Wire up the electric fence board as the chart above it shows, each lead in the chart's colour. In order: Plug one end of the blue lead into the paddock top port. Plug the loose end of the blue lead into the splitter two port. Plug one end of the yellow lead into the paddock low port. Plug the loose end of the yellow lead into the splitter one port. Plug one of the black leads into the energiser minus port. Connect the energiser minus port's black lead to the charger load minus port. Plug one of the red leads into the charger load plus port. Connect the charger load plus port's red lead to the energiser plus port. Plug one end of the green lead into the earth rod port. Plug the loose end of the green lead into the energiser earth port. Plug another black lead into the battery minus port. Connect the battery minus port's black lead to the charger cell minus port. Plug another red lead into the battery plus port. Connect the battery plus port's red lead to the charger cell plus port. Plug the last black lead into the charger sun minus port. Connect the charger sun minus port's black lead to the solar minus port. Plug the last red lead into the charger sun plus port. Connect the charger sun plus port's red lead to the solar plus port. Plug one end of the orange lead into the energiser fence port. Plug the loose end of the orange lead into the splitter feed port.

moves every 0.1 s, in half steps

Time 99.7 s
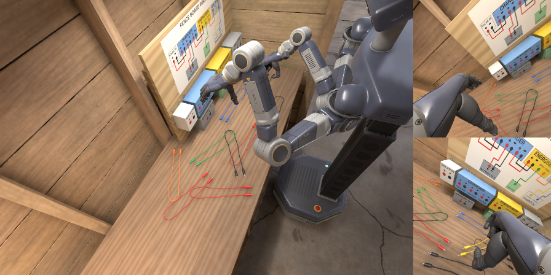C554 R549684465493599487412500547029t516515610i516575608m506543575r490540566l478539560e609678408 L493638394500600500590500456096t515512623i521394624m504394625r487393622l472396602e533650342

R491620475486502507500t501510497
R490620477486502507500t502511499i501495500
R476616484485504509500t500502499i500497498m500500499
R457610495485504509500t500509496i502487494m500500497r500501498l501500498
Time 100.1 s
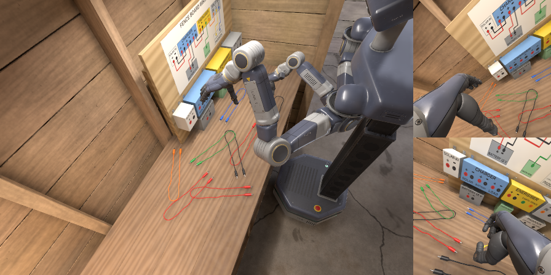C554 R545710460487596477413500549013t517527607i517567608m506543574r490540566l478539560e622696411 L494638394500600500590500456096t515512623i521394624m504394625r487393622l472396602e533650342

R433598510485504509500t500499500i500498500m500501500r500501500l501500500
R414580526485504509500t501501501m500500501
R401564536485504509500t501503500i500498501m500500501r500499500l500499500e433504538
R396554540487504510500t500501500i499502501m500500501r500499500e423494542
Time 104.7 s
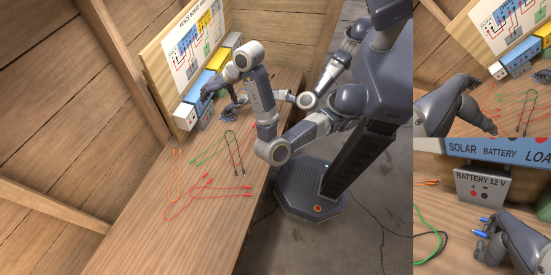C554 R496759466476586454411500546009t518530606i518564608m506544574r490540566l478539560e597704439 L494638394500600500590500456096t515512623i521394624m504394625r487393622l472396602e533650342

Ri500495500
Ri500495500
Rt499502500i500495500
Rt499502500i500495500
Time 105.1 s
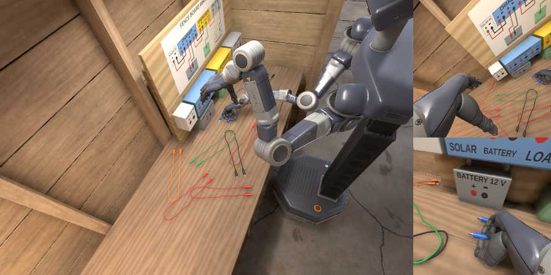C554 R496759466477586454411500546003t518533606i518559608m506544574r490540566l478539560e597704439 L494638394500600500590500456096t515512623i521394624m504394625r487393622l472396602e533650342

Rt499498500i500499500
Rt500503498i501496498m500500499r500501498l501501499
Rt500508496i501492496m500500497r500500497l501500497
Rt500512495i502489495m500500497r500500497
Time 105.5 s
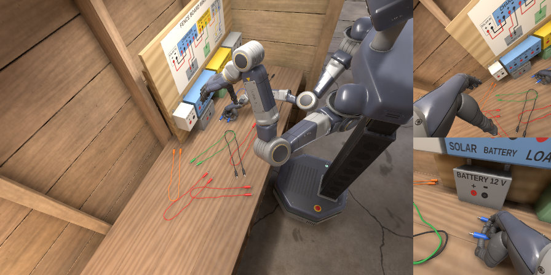C554 R496760466477586454411500546001t518534605i519557606m506544572r490540564l479539558e597704439 L494638394500600500590500456096t515512623i521394624m504394625r487393622l472396602e533650342

Rm500500497r500500497l501500497
Rm500500497r500500497l501500497
Rm500500497r500500497
Ri502490495m500500497r500500497l500500498
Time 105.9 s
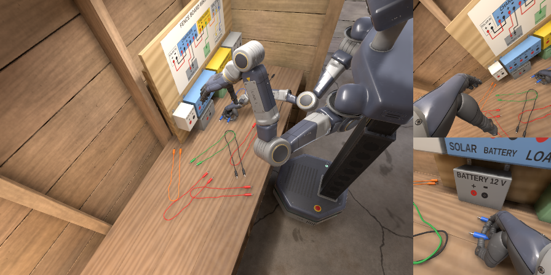C554 R496760466477586454411500546000t518535606i519557607m506544569r490540561l479539555e597704439 L494638394500600500590500456096t515512623i521394624m504394625r487393622l472396602e533650342

Rm500500497r500500497l500500498
R504504500
R504498500500502500500m500500497r500501498l500501498
R504488500500506500500e499492487
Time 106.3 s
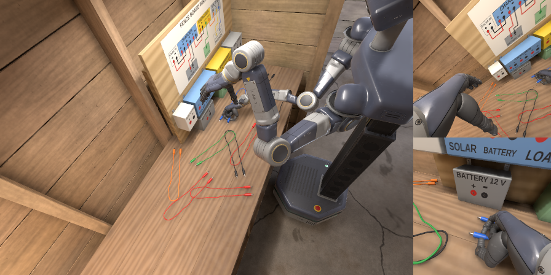C554 R496759466476586455411500547000t518535606i519557607m506544565r490540558l479540553e597705438 L494638394500600500590500456096t515512623i521394624m504394625r487393622l472396602e533650342

R504474500500508500500e499486480
R503460499499510502500t501507497i501493497m500501498r500501499l500501499e500484478
R504444501500512500500t500504498i500496498
R506426502500516500500r499501499l500501499
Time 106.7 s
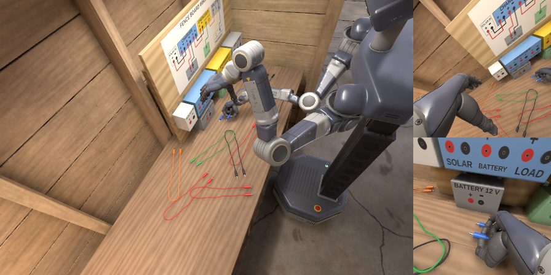C554 R496750466472586457416500554001t518534606i518557608m506545563r490541557l478541551e598701433 L494638394500600500590500456096t515512623i521394624m504394625r487393622l472396602e533650342

R511400504500526500500r499501499l500501499
R515382506500536500500i501495497e504442441
R519374507500540500500r500502499e502428441
R520372510500542500500t501506497i501493497
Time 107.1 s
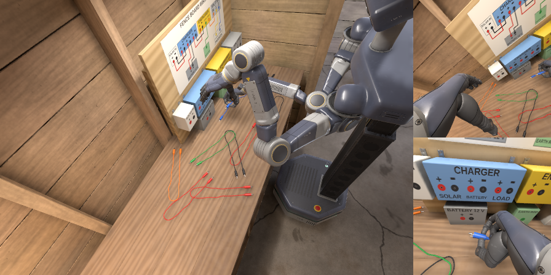C554 R499725468462586465433500574001t518534606i519557607m506545563r490543556l478542551e599690421 L494638394500600500590500456096t515512623i521394624m504394625r487393622l472396602e533650342

R519372512500544500500t501507496i501493496
R520374515500544500500t501509496i502492496
R527380530500544500500t501510495i502491495
R536392549501544498500i502490494e488450493
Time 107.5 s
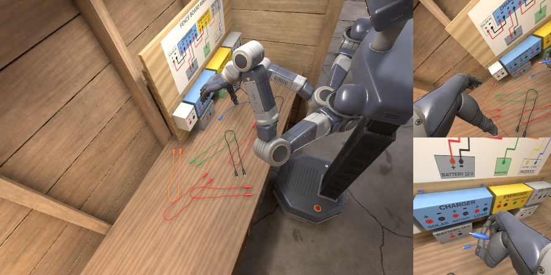C554 R503699473452586480461500592001t518535606i519557607m506545563r490543556l478542551e600677414 L494638394500600500590500456096t515512623i521394624m504394625r487393622l472396602e533650342

R547426575501540498500t501511495e484464502
R555462598500534500500t501512494i502489494e480484513
R561488611500526500500t501510495i502491495e473496524
R562502613500522500500t500506497i500494497e472500526
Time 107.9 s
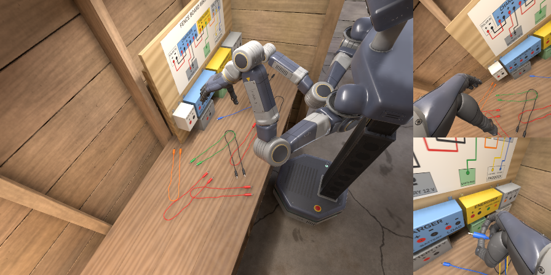C554 R514691495449586491484500599001t518535606i520557607m506545563r490543556l478542551e596672416 L494638394500600500590500456096t515512623i521394624m504394625r487393622l472396602e533650342

R562508613500520500500t501505498i499494498e468498532
R561508611500520500500i500495498e466502536
R562506609502522501500e462498545
R561508611502522501500e461498549
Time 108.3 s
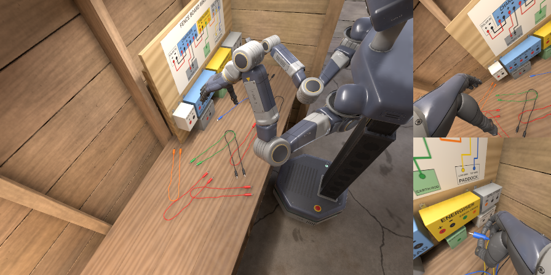C554 R527693519448586500499500600001t518534606i519557608m506545563r490543556l478542551e589672424 L494638394500600500590500456096t515512623i521394624m504394625r487393622l472396602e533650342

R561508611500520500500
R561508611500520500500
R563512612500522500500e463502571
R562522609500522500500e467502571
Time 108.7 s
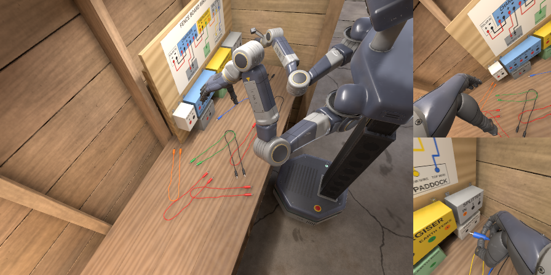C554 R539696544449586507515500599001t518534606i519557608m506545563r490543556l478542551e580671438 L494638394500600500590500456096t515512623i521394624m504394625r487393622l472396602e533650342

R555542600502522501500e476516570
R548566589503522499500e486534561
R541590570500520500500t500507497i501493496
R531606556500518500500t500508496i501492495
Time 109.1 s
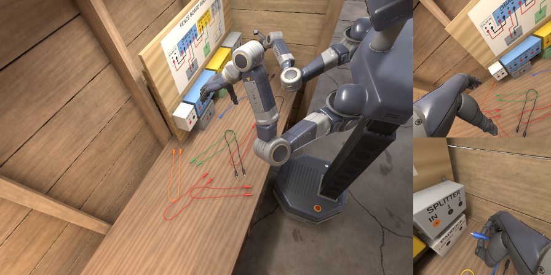C554 R549712562451586515530500595001t518534606i518557608m506545563r490543556l478542551e576677451 L494638394500600500590500456096t515512623i521394624m504394625r487393622l472396602e533650342

R526612547502518501500t501509496i502491495
R519614544502518501500t501510495i502490494e514554534
R503612546500516500500t501511495i502489494e511540543
R482604549500512500500t501512494e508534555
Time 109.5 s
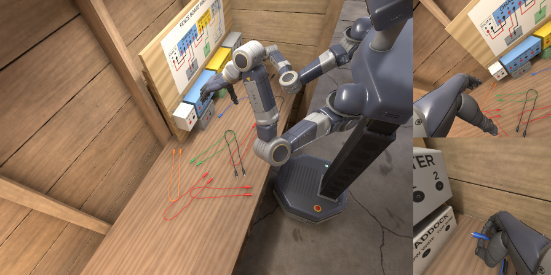C554 R550737572453586521541500591001t518535606i519556607m506545563r490543556l478542551e579689459 L494638394500600500590500456096t515512623i521394624m504394625r487393622l472396602e533650342

R458580546500508500500e504524560
R441550539e501512561
R442526531
R457514521
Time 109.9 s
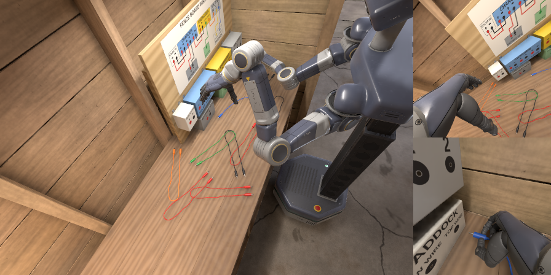C554 R538748580454586522543500590001t518535606i519556608m506545563r490543556l478542551e579693471 L493638394500600500590500456096t515512623i521394624m504394625r487393622l472396602e533650342

R473506513
R485502509t501510495i502490494
R494500504t500506497i501494496
R499500502t501505498i501495497
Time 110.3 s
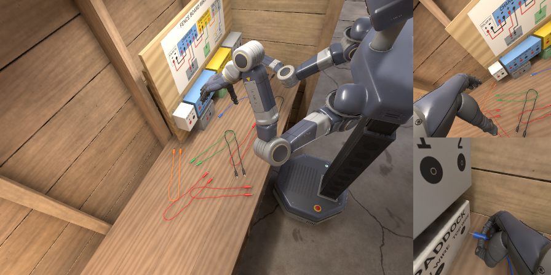C554 R535749582454586522543500590001t518534606i519557607m506545563r490543556l478542551e580693475 L494638394500600500590500456096t515512623i521394624m504394625r487393622l472396602e533650342

hold
hold
Rt500505498
hold
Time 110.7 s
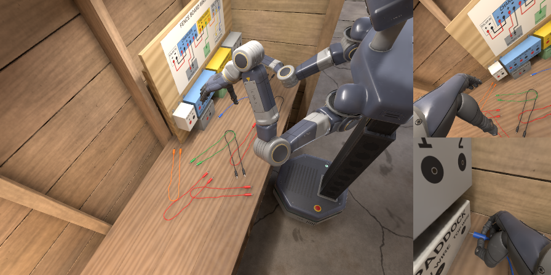C554 R535749582454586522543500590001t519534606i519557608m506545563r490543556l478542551e580693476 L494638394500600500590500456096t515512623i521394624m504394625r487393622l472396602e533650342

hold
R495498502499508497500
R488498504496514494500
R489496506
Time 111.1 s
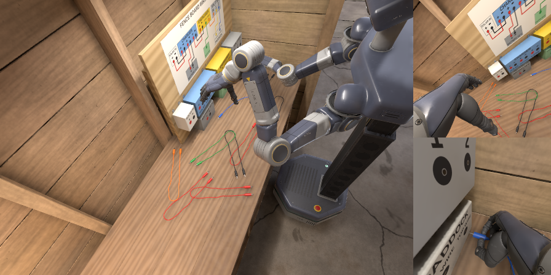C554 R533748582458587524549500587002t518534606i519557608m506545563r490543556l478542551e580693478 L494638394500600500590500456096t515512623i521394624m504394625r487393622l472396602e533650342

R493498508
R495498507500502500500
R494498504
R494498504
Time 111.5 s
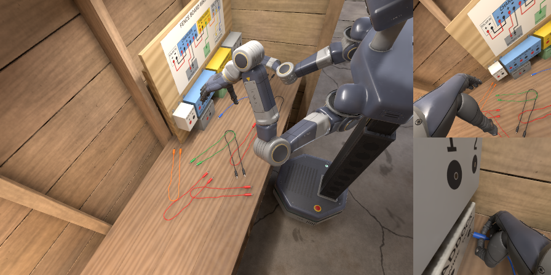C554 R531748584458588524550500587002t518534606i519557607m506545563r490543556l478542551e580692481 L494638394500600500590500456096t515512623i521394624m504394625r487393622l472396602e533650342

R498496506
hold
R500498500t501506497i501494497
Rt501507497i501493497
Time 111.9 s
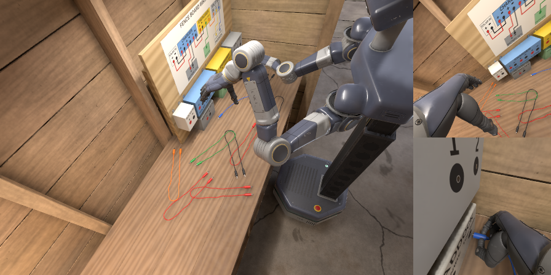C554 R531748584458588524550500587001t518534606i519557608m506545563r490543556l478542551e580692482 L494638394500600500590500456096t515512623i521394624m504394625r487393622l472396602e533650342

R500500500t502509496i502492496
Rt502512494i502489493l500500501
R495498502t503521488i504481487m500500501r500499501
R488498502t505529479i507474478
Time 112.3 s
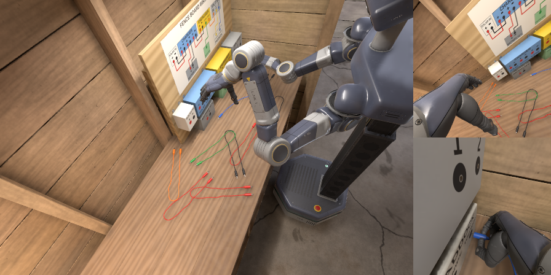C554 R530748584458588524550500587001t518535606i519557608m506545563r490543556l478542551e580692483 L494638394500600500590500456096t515512623i521394624m504394625r487393622l472396602e533650342

R484496502
R484496502t505529478i507473477r500501499
R480494503m500500499
R478494502t505528479
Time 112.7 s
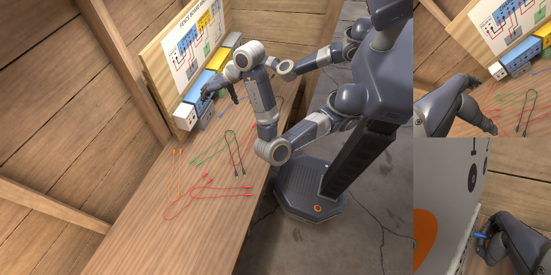C554 R528748585459588524550500586000t517537606i518558608m506545563r490543556l478542551e581691485 L494638394500600500590500456096t515512623i521394624m504394625r487393622l472396602e533650342

hold
R483494500
hold
R485494500
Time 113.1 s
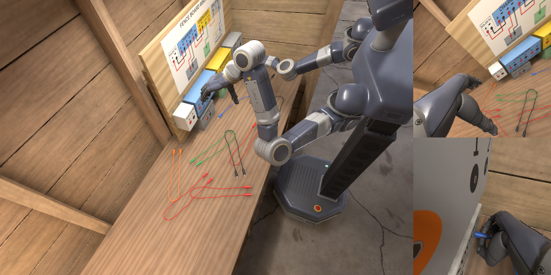C554 R528748585459588524551500586000t516538606i518559608m506545563r490543556l478542551e581691486 L494638394500600500590500456096t515512623i521394624m504394625r487393622l472396602e533650342

R493496501
R504498501
R508498501
R511498500e496496494
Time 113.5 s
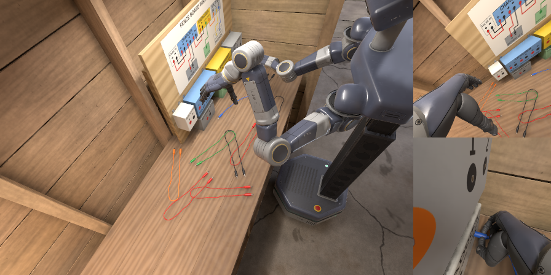C554 R528748585458588524549500587000t517537606i518558608m506545563r490543556l478542551e580692485 L493638394500600500590500456096t515512623i521394624m504394625r487393622l472396602e533650342

R511496500
hold
Rt504527478l501500499
hold
R508498501
Li499500500m500507500r500502500
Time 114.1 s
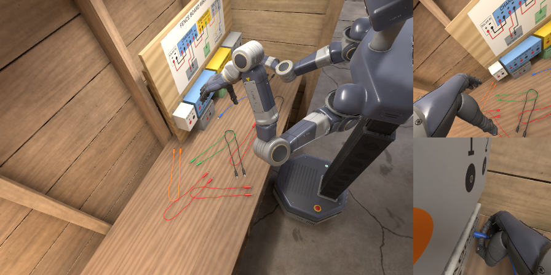C554 R528748585458588524549500587000t518537606i518558608m506545563r490543556l478542551e580691484 L493638394500600500590500456096t515512623i521394624m504394625r487393622l472396602e533650342

Li497500500m500533494r500520501l501508504
Li495500500m501555473r501552487l503537506
Li495500500m502551457r502562458l507561486
Lm502528460r502542447l506554460
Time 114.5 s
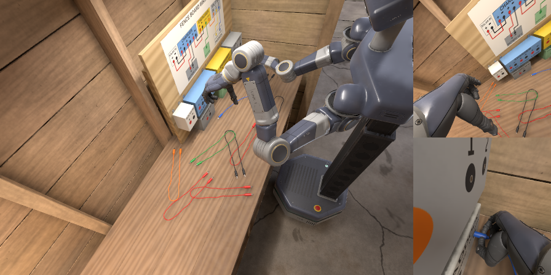C554 R528748585458588524549500587000t518537606i518558608m506545563r490543556l478542551e580691484 L493638394500600500590500456075t515512623i516395624m505448600r488445608l474434608e533650342

Lm501509478r502515460l505527455
Lm500502492r501502486l501504473
Lm500501495r500500498l500500491
Lr500500498
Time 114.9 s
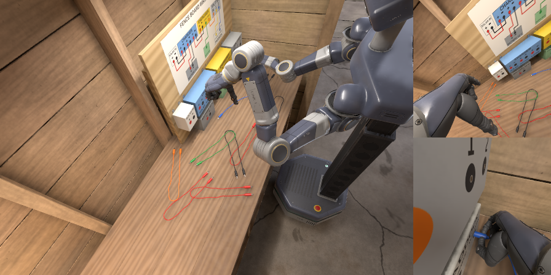C554 R528748585458588524549500587000t518537606i518558608m506545563r490543556l478542551e580691484 L493638394500600500590500456071t515512623i515395624m506457577r490460570l479461563e533650342

Lr500500498l500500498
Lm500500499r500500498
Lr500500498l500500498
Ll500500498
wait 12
R504498500500500500500t503527477
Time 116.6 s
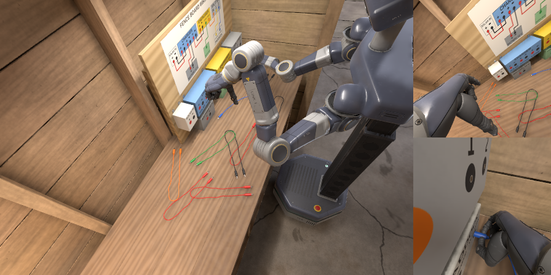C554 R528748585458588524549500587000t518537606i518558608m506545563r490543556l478542551e580691484 L493638394500600500590500456071t515512623i515395624m506457575r490460566l478461560e533650342

hold
hold
hold
R503498499
hold
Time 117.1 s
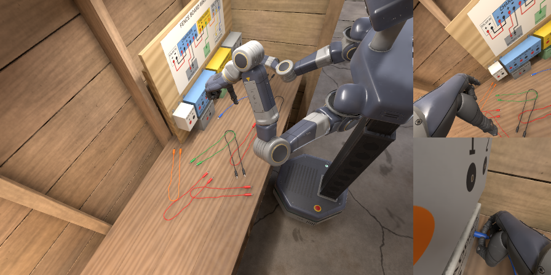C554 R528748585458588524549500587000t517538606i518559608m506545563r490543556l478542551e580691484 L494638394500600500590500456071t515512623i515395624m506457575r490460566l478461560e533650342

hold
hold
Rt503524480i506473480 L501516513503494499500t500498500i500504501e502504494
R504496500t501512492i503486493 L501536530505486498500t500490501i500516501e504508489
R506490500t500499500i500499500 L500556543508478497500t500487501i500517497e510506480
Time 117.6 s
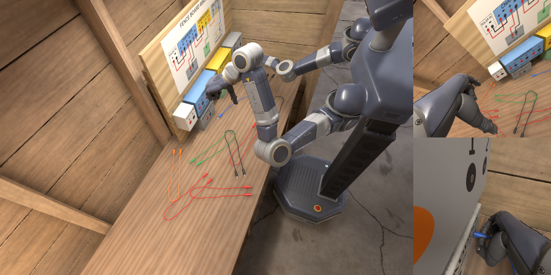C554 R528748585458588524549500587000t517537606i518558608m506545563r490543556l478542551e580691484 L493642398501600502592500460065t515509624i515401625m506457575r490460566l478461560e533651341

R511482500t500498500i500502500 L498570553510474497500t500487499i500514493e514500476
R517472496t500498500i500503500 L497584561512468496500t500488493i501513483e508504486
R521466491501498503500t500497499i499505499 L496590568514466497500t500487485i501511486e495516507
R534464479502494505500t500493501i499506500m500499504r500499502l500499501 L497594572516464498500t500489485i501510491
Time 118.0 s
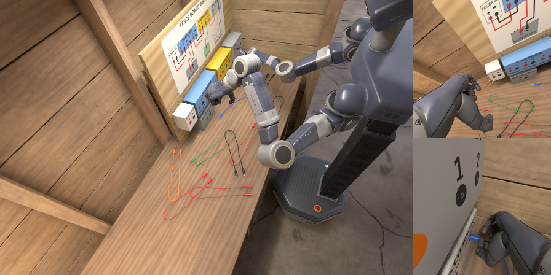C554 R531743584457587524549500587003t517535606i518561608m506545563r490543556l478542551e578690480 L492660411503599510598499482036t516491618i516422610m506457575r490460566l478461560e535653338

R548466467501490507500m500500506r500498506l500498505 L497592572515464500500t501488489i501510498
R556474458504486510500t501496500i500502500m500500507r500498504l500499504 L497578561513470501500t501488495i501511500
R562482454507482516500m500500506r500497504l501499506e499490426 L499564549510476502500i500505500
R567484452508482516500m500499505r500498504e507500434 L502556544510478502500t501494499i500501499
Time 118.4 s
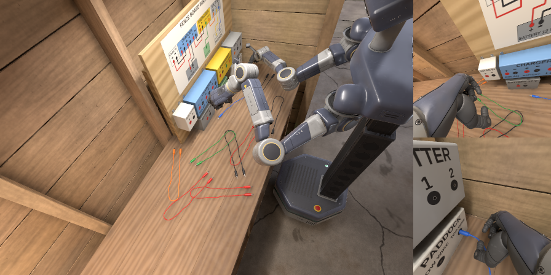C554 R541738575448583521539501592011t518529606i518565608m506544570r490541561l478540555e577688464 L490678425499598520600500505016t516477607i517433608m506457574r490460566l478461560e531662346

R571480440506478511500l501499504 L501566552512474503500t501494498i502508496m500500498r500499499l501499498
R575474427501470503500m500500502l500500502 L498584564513468501500t500502500i500502500m500499500r500499500l501500500e485540552
R551470432497472490500r500500502 L497594572514466503500t500499500i500501501e487544564
R518474451495480476500l500500501 L496594574513464505500t500498499i500502500m500500501e490548572
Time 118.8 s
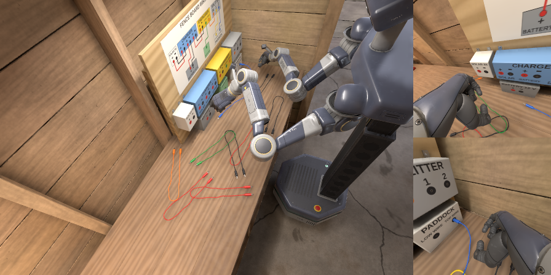C554 R555732561443581513522499598011t518529606i518565608m506543574r490539564l479539559e584696451 L489695438492596528596500527013t517474606i518436607m506456574r490459566l479461559e528670356

R499484470494488472500r500501501 L497594572513464505500t501486495i502513494m500500498r500500498l500500498e495550576
R496490483494494478500r500501501 L497596572515464506500t500499500i499500500m500501500r500501500l499500500e501550582
R499494491496498488500 L499594573514464508500t500502502i499495502m500500501
R503494497498498495500 L501592574513464510500r500500501l500500501
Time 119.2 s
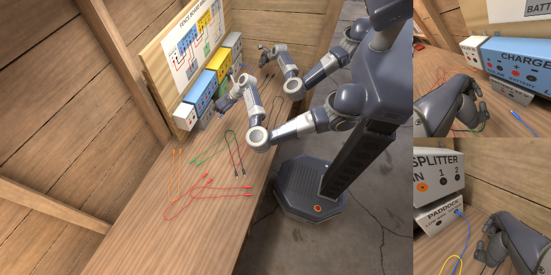C554 R555730556456589508517500599011t518529606i518565608m506544574r490540566l479539560e582691449 L487716454480592534586500551006t517469605i518438607m506457574r490460565l478461559e528681374

L501594574511464509500
R504498501500500500500 L499596571511464509500
R502500501 L499590560510468508500
L500580548508476507500
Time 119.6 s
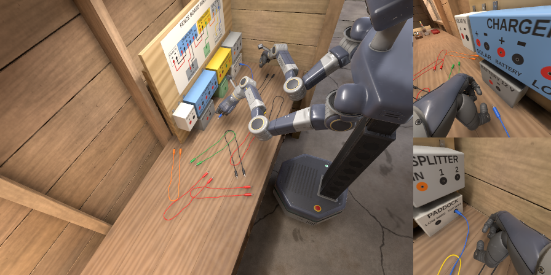C554 R555730556457590507516500599011t518529606i518565608m506544574r490540566l479539560e582691449 L486737470465588534570500572010t517471606i517435608m506456574r490460566l479461560e535690395

L500560528506484507500
L501542509
L501524498
L501508496
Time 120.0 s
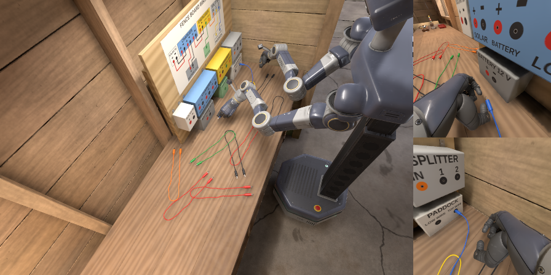C554 R555730556457590507516500599011t518529606i518565608m506544574r490540566l479539560e582691449 L486747473460586533564500576010t517471606i517435608m506456574r490460566l479461560e539694402

R501498498
hold
hold
L501500498
hold
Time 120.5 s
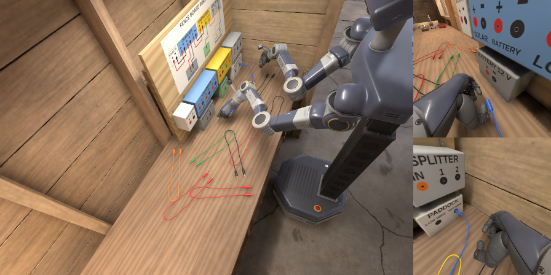C554 R555730556457590507516500599011t518529606i518565608m506544574r490540566l479539560e582691449 L486747473461586533565500576010t517471606i517435608m506456574r490460566l479461560e539694402

hold
L503498499
R501500496
hold
hold
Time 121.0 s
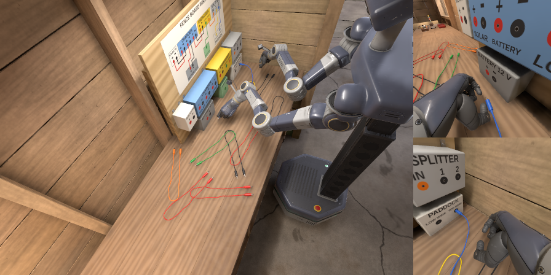C554 R555730556457590507516500599011t518529606i518565608m506544574r490540566l479539560e582691449 L486748473461586533565500576010t517471606i517435608m506456574r490460566l479461560e539694402

L486510514500498500500t500498500i500502500
L472524527t500495500i500505500
R502500501 L471526529
L476522523500498500500i500505500
